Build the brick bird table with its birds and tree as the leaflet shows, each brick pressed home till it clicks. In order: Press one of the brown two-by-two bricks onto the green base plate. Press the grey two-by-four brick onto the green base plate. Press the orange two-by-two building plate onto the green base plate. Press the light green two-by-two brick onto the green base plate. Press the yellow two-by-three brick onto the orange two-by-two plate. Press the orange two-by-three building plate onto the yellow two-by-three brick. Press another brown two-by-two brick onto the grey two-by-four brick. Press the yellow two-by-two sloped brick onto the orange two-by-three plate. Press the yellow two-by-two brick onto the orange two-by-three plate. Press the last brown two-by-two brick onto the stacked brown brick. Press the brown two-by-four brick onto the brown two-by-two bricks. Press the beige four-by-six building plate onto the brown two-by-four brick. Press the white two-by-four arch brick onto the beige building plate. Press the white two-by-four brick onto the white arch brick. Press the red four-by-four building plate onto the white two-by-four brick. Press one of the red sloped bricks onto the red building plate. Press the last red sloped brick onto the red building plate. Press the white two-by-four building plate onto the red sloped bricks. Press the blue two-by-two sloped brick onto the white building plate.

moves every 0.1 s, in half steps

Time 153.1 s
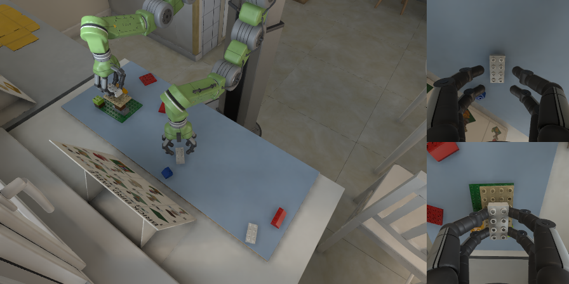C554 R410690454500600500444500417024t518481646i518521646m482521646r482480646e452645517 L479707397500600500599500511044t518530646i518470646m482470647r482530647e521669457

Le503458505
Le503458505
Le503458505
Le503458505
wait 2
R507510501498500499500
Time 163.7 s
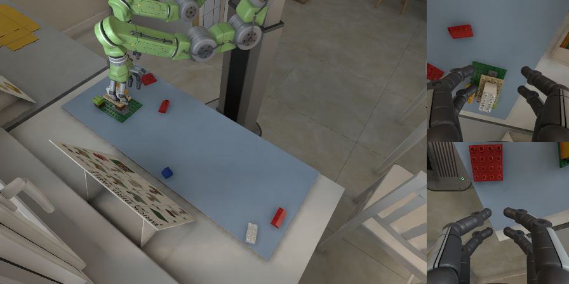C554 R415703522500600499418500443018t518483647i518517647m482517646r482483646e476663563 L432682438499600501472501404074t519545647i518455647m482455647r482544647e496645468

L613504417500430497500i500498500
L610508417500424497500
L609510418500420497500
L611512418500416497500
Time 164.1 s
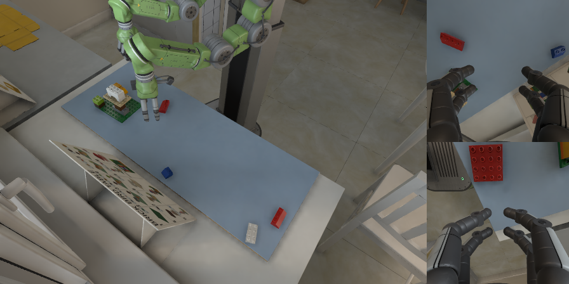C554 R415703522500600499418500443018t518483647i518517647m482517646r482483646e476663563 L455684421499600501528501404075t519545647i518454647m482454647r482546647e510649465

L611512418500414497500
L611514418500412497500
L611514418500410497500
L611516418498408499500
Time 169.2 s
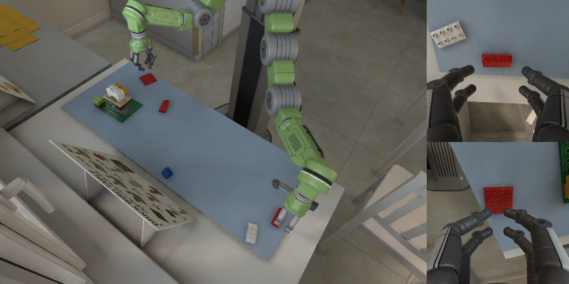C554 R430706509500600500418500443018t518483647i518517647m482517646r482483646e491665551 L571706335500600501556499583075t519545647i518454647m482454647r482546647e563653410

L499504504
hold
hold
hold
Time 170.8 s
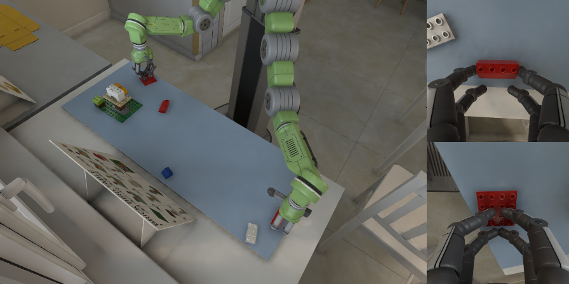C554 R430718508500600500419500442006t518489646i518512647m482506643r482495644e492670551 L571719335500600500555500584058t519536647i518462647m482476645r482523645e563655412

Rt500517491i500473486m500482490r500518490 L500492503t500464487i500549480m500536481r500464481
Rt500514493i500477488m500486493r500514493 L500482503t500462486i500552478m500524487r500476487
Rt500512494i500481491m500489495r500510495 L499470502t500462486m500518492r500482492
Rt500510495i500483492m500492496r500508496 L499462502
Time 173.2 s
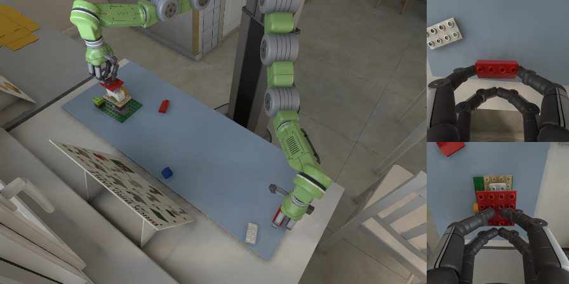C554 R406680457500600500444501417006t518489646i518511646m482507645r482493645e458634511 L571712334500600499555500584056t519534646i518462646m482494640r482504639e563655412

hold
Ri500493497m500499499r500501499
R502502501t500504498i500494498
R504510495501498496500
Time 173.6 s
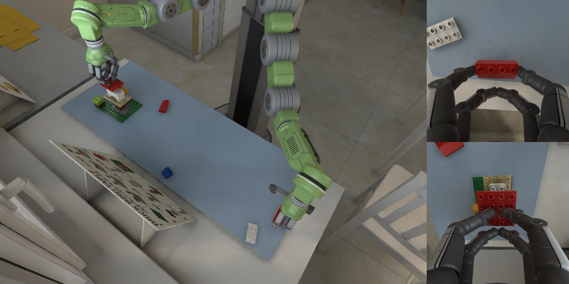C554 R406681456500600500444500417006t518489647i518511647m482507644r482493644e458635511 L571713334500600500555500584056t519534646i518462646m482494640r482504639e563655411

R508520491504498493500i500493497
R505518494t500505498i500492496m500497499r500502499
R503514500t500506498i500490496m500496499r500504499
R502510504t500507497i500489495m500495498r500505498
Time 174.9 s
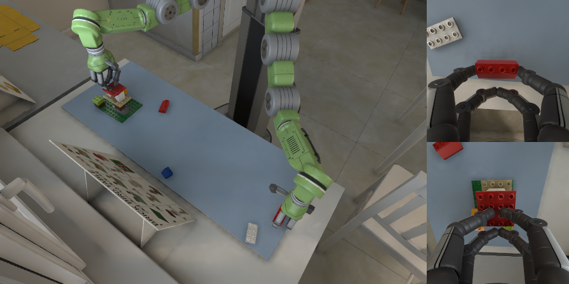C554 R407686455503600501445502417007t518488646i518510646m482507644r482494644e457636510 L571712335500600499555501584056t519534646i518462646m482494640r482504639e563655411

R502534504 Li501552478r500482489
R502532504i500486494m500492496r500508496 Li501552478
Rt500513495i500483493m500489495r500511495 Li501552478
Rt500515494i500480491m500487493r500514493 Li501552478
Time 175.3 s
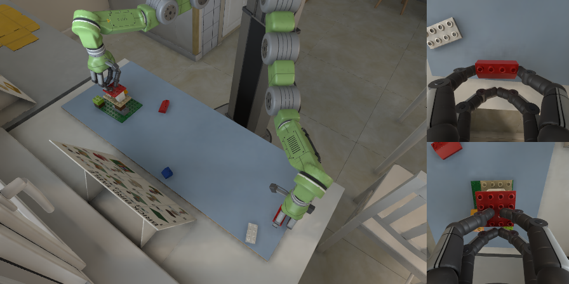C554 R407687455503600500445502417007t518488646i518511646m482506644r482494644e457637510 L571712335500600499555501584056t519534646i518462646m482494640r482504639e563655411

R502532504t500516493i500479490m500485492r500515492 Li501552478
Lt499463486i501552478
R503530505m500486493 L495498503500502500500i501552478
R503520505t500517493i500478489m500485492r500515492 L477496515500504500500i502552478
R503508505 L455492533500510500500i502552478
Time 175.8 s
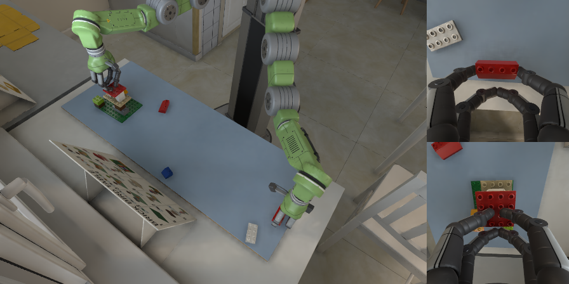C554 R407687455504600501445502417007t518488646i518511645m482506643r482495644e457637510 L569712336500600499556501583056t518534646i518462646m482494640r482504639e562657412

R502502504t500512495i500484493m500491495r500509495 L429488555500522500500i501552478
R502500504t500502498i500497498m500503500r500497500 L410482571500534500500i501552478
R503500505t500495500i500506501m500511503r500488503 L399480582500546500500i501552478
Rt500494501i500508501m500512503r500488503 L393478586502556501500i501552478
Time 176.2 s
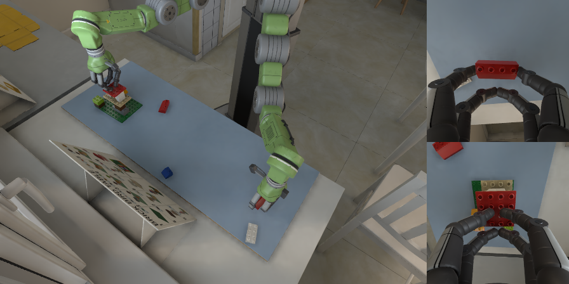C554 R407686455504600502445503417007t518487645i518511645m482509644r482492644e457636510 L551709349500600498574501568056t518534646i518462646m482494640r482504639e555667424

Rt500493502i500509502 L389478587503562500500
R500498503i500509502 L388478586503566500500
R500490503 L388480586503568500500
R500480503i500508501 L389478587502572501500
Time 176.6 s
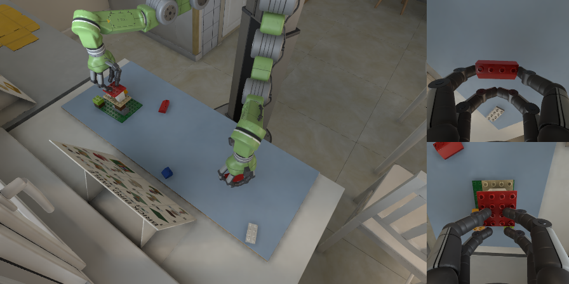C554 R408686455503600502445503417019t518482647i518517646m482518646r482483646e457636510 L527705366500600498596501527056t518534646i518462646m482494640r482504639e546670436

R500466503t500499500i500506501 L390476586502576501500
R504456508t500498500i500502500m500503500r500497500 L392474587503578500500
R509460539500506500500t500493499i500505499m500508500r500491500 L391472589503578500500
R517476576500512500500t500487500i500510500m500514500r500486500 L389472587502580501500
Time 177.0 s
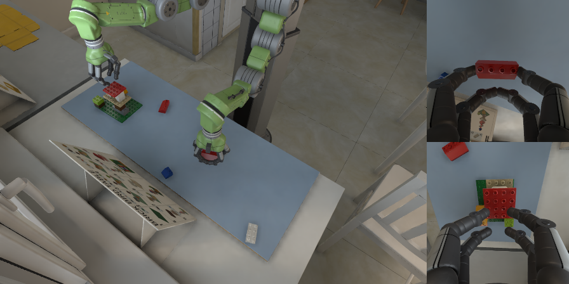C554 R408678458503600502444503417028t518479647i518523647m482521646r482480647e458633512 L504699384500600499596500471056t518534646i518462646m482494640r482504639e540665446

R523496607499520502500t500484500i500515500m500517500r500482500 L390470586502580501500
R528516627499526502500t500482500i500517500m500519500r500481500 L392470587502580501500
R530534631500532500500t500485500i500516500m500516500r500484500 L392468587502580501500
R528548627503534500500 L390468586502580501500
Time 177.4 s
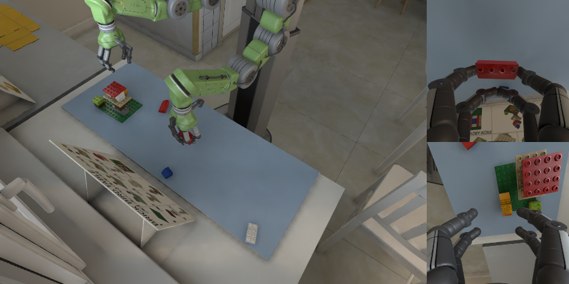C554 R413680482501600499430500429066t518458647i518540647m482541647r482459647e468642530 L480693402500600500564500423056t518534646i518462646m482494640r482504639e532659451

R526562620503532500500 L390468583502578501500
R525572611502530501500 L391468582502576501500
R522570590502522501500 L392468584502572501500
R516564565503512500500 L392468584502570501500
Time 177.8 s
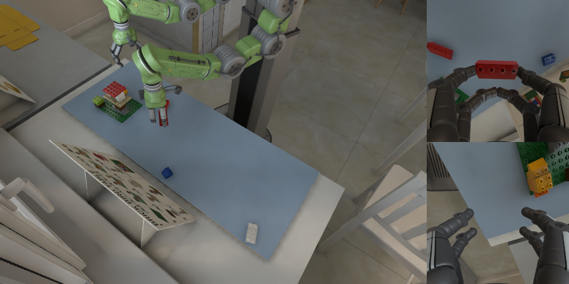C554 R417694505500600499417499445076t518454647i518546647m482546647r482454647e480655544 L457687419500600501513501401056t518534646i518462646m482494640r482504639e519651454

R509546539 L392468584502568504500
R506528521501502498500 L392468584502564504500
R504512508 L392470584500558503500
L392474584500554503500
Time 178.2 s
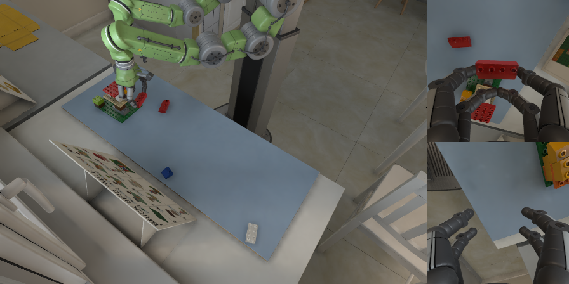C554 R418701510500600499415500447076t518454647i518546647m482546647r482454647e483660547 L433681436501600501466502406056t518534646i518462646m482494640r482504639e502642458

L392480584500544503500
L393484583500532503500
L409492570500516503500
L429500555
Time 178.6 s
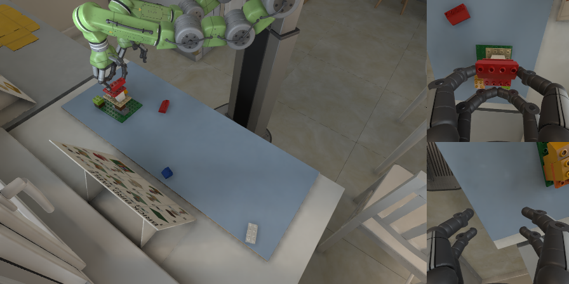C554 R418701510500600500415500447076t518454647i518546647m482546647r482454647e483660547 L410678453502600501444502417056t518534646i518462646m482494640r482504639e484630464

L455504536501500506500
L476502519
L492500506
hold
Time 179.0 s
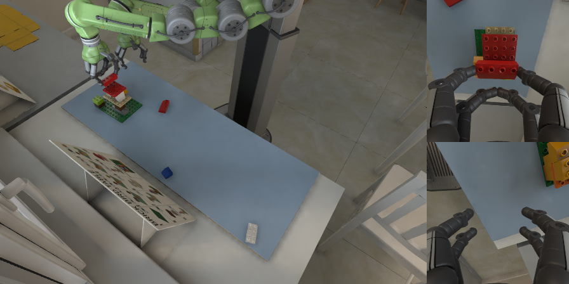C554 R418701510500600500415500447076t518454647i518546647m482546647r482454647e483660547 L403679459501600502444502417056t518534646i518462646m482494640r482504639e479626467

hold
R502500501
hold
hold
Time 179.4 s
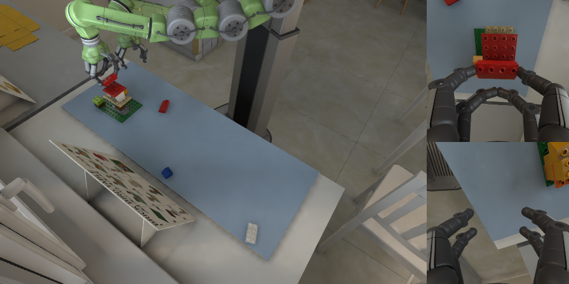C554 R418701511500600500415500447076t518454647i518546647m482546647r482454647e483660547 L403679458500600502444501417056t518534646i518462646m482494640r482504639e479626467

R504498498 L505498497
L507500495
R504498498
hold
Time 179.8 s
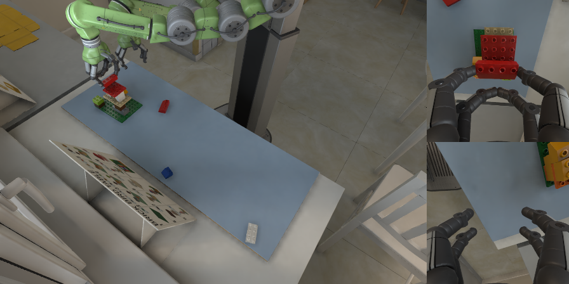C554 R419701510500600500415500447076t518454647i518546647m482546647r482454647e483660547 L403680458500600502444501417056t518534646i518462646m482494640r482504639e480627466

Re506464502 Le498460499
Li499552478e498460499
Li499552478
Li499552478
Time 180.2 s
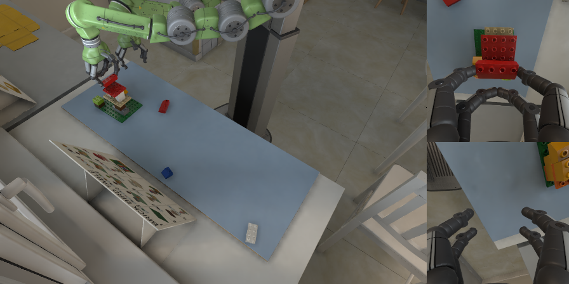C554 R419701510500600500415500447076t518454647i518546647m482546647r482454647e484655548 L403680458500600502444501417056t518534646i518462646m482494640r482504639e480627466

L504502498i499552478
L508512494498498499500i498552478
L512520489497498497500i498552478
L509518492498498499500i498552478
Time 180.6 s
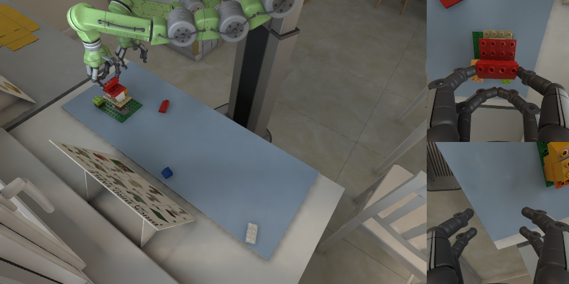C554 R418701510500600500415500447076t518454647i518546647m482546647r482454647e484655548 L404683456501600500445501416056t518534646i518462646m482494640r482504639e480628466

L505514497i498552478
L503510500i498552478
L503506500i498552478
Li498552478
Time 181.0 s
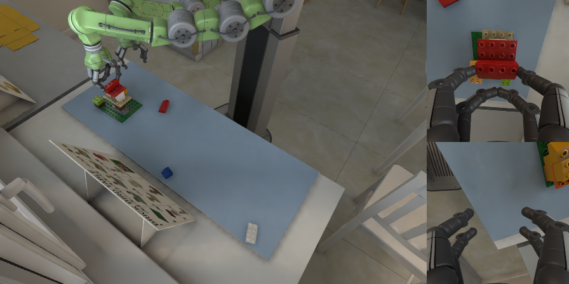C554 R419701510500600500415500447076t518454647i518546647m482546647r482454647e484655548 L404684456501600500445501416056t518534646i518462646m482494640r482504639e480629466

Li498552478
Li498552478
Li498552478
L504502501i498552478
Li498552478
Li498552478
L504498501i498552478
L504494501i498552478
L504496501i498552478
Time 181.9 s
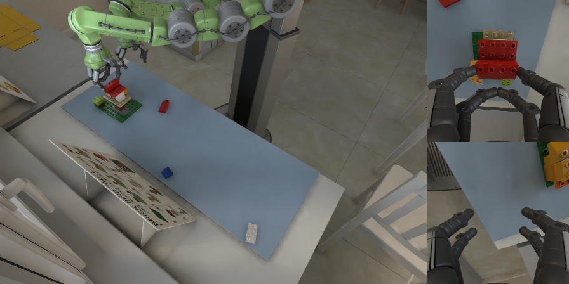C554 R418701510500600500415500447076t518454647i518546647m482546647r482454647e484655548 L404684456501600501445501416056t518534646i518462646m482494640r482504639e480629466

Li497552478
L506502499i497552478
L504504498i497552478
Li497552478
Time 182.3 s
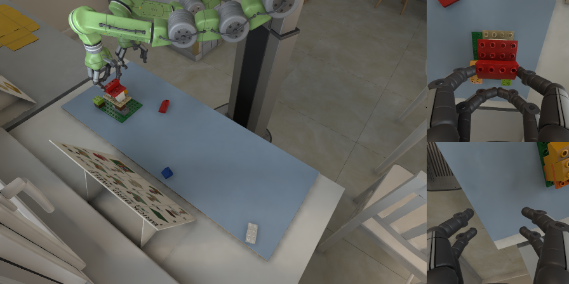C554 R419701510500600500415500447076t518454647i518546647m482546647r482454647e484655548 L405685456501600500445501416056t518534646i518462646m482494640r482504639e480630466

Li497552478
Li497552478
Li497552478
Li497552478
Li497552478
L504504501i497552478
L506510499i497552478
L506516499i497552478
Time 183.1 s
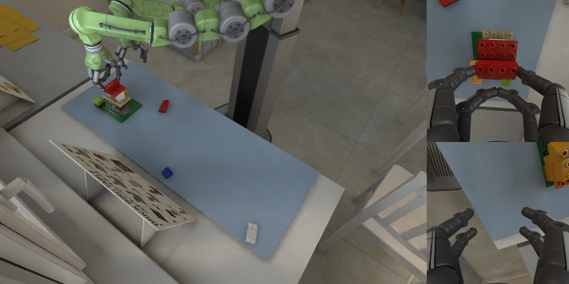C554 R419701510500600499415500447076t518454647i518546647m482546647r482454647e484655548 L405685456501600500445501416056t518534646i518461646m482494640r482504639e480630466

L506522499i497552478
L507526498i497552478
L507530498i496552478
L507528498
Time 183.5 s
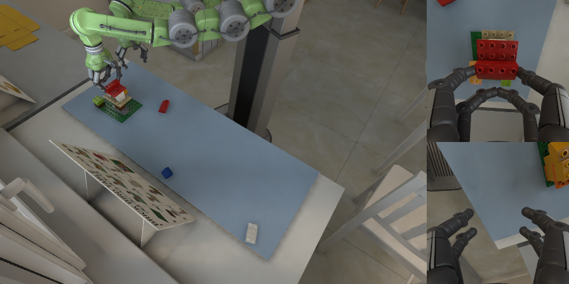C554 R419701511500600499415500447076t518454647i518546647m482546647r482454647e484655548 L404686456501600500445500416056t518533646i518461646m482494640r482504639e480630466

L507528498
L507526498501500498500
hold
hold
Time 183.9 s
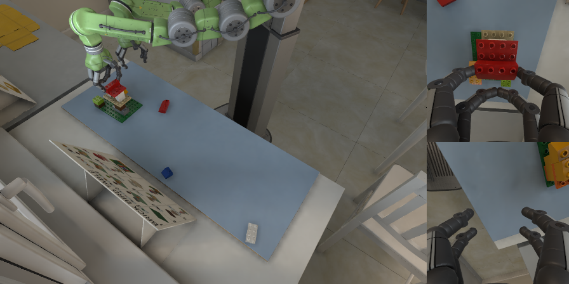C554 R419701510500600499415500447076t518454647i518546647m482546647r482454647e484655548 L404686456501600500446500416056t518533646i518461646m482494640r482504639e480629466

L508516499
L506506499t500472491i500542487m500514492r500486492
R501498498 L504502501t500490498i500515498m500505497r500495497
L506500499t500501500i500500501m500499500r500501500
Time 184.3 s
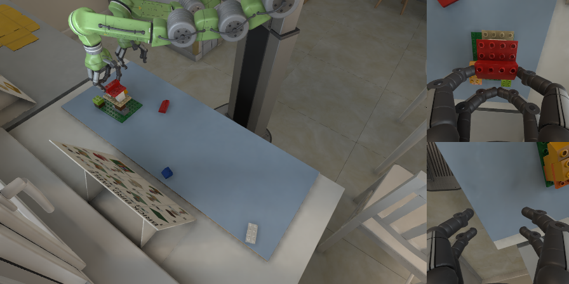C554 R418701510500600500415500447076t518454647i518546647m482546647r482454647e484655548 L404686456502600500445501416058t518534646i518460646m482494640r482505640e480629466

Li500499500
Lt500502500i500499500m500499500r500501500
L504500501t500502500i500499500m500498500r500502500
Lt500505500i500495500m500492502r500508502
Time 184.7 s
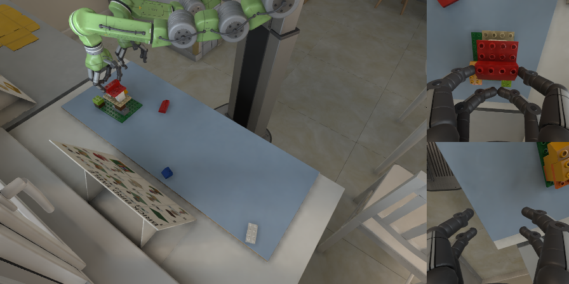C554 R419701510500600500415500447076t518454647i518546647m482546647r482454647e484655548 L405686456502600500445501416063t518537646i518458646m482491640r482507640e480630466

Lt500512500i500490500m500476505r500524505
L503496500i500489500m500469506r500532506
L503488500t501506500i500494500m500473504r500528504
L504480501t501500501i500499500m500483502r500518502
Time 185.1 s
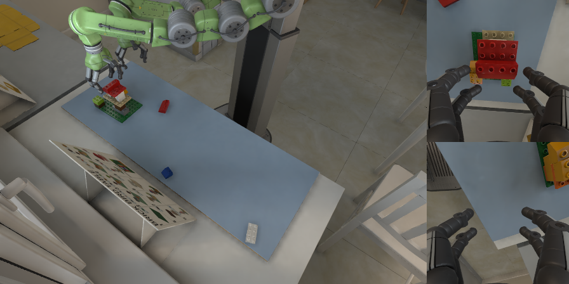C554 R419701510500600500415500447076t518454647i518546647m482546647r482454647e484655548 L404684457501600501446501416083t518548646i518448646m482461646r482538646e480630466

L506466499t500497500i500503500
L508458496t500496500m500504500r500496500
L529460480t500491500i500508500m500512500r500488500
R505498497 L559470460t500487500i500512500
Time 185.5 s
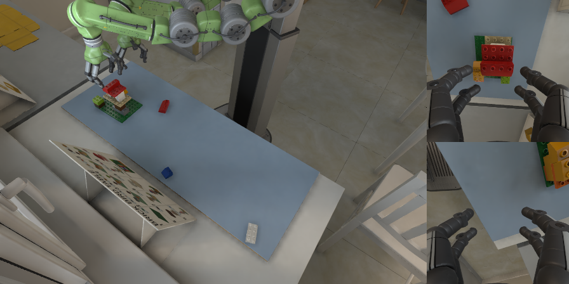C554 R418701510500600499415500447076t518454647i518546647m482546647r482454647e484655548 L408677454501600500445501416071t518541646i518453646m482464647r482535647e482629465

R518496478500494500500 L582484441t500488500i500512500m500512500r500488500
R533494454502484501500 L596492431t500488500i500512500m500512500r500488500
R551492425502468501500 L601502428501498498500t500488500i500512500m500512500r500488500
R566492404500452500500 L604510427t500489500i500512500m500507500r500493500
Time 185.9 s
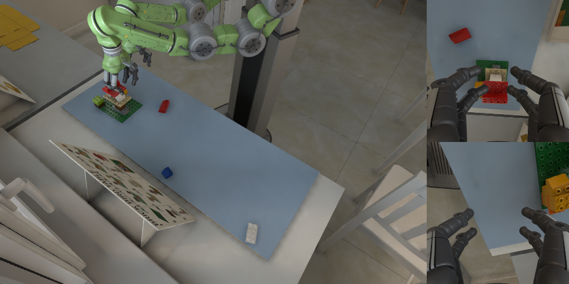C554 R427700499500600500426500433076t518454647i518546647m482546647r482454647e485655546 L428676440500600501446500416041t518525646i518468647m482478647r482522647e496637460

R573494392498440499500 L604516427t500490500i500512500m500506500r500495500
R577500387497432500500 L600520429t500495500i500512500m500504500r500496500
R580508384497432500500e504492457 L600526429498498499500t500498499i500504499m500505498r500495498
R577518390498438499500 L596530431t500489496i500515495m500518493r500481493
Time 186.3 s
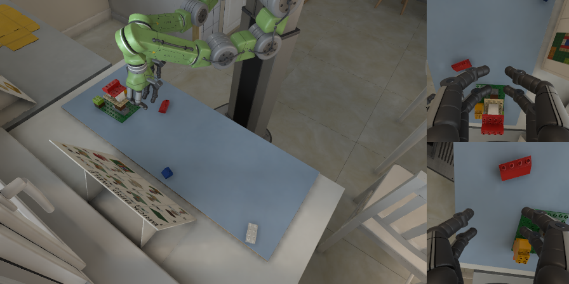C554 R443701475500600501465500407076t518454647i518546647m482546647r482454647e487654538 L449680426499600500447500415023t518518646i518479646m482483646r482517646e513643457

R566524407498454499500 L581530442t500499500i500503500m500501500r500499500
R550528430497470500500 L564528457t500497500i500507499m500505499r500495499
R530522455497486500500 L541522472t500505502i500497502m500491503r500509503
R516516477 L523514485m500494502r500506502
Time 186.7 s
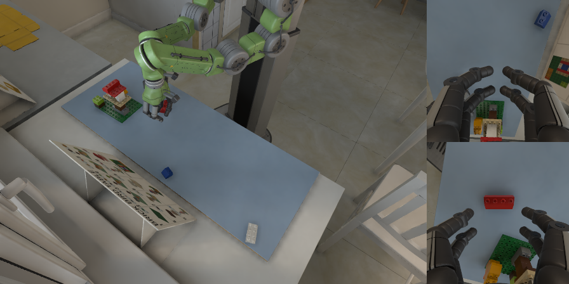C554 R453706461500600501483501401076t518454647i518546647m482546647r482454647e488655529 L461685417499600501447500415015t518515646i518485645m482487645r482513645e523647455

R506508492 L511506496t500503501
Li500499501
hold
hold
hold
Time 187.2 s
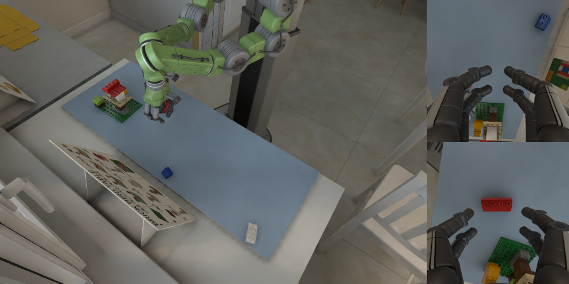C554 R453707461500600500483500402076t518454647i518546647m482546647r482454647e488655529 L462686417500600500447500415018t518517646i518483647m482483647r482517647e524648455

hold
R500500503 L500498503
L499498504
hold
R500498503
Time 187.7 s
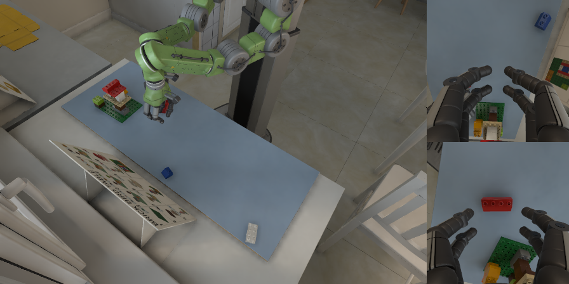C554 R453707461500600500483500402076t518454647i518546647m482546647r482454647e488655529 L461686417500600500447500415018t518517646i518483647m482483647r482517647e523648455

hold
hold
R499528504500502500500 L510494485500496500500
R498554506500504500500 L520488470500490500500e504484485
R499554504 L527490458500486500500e508478484
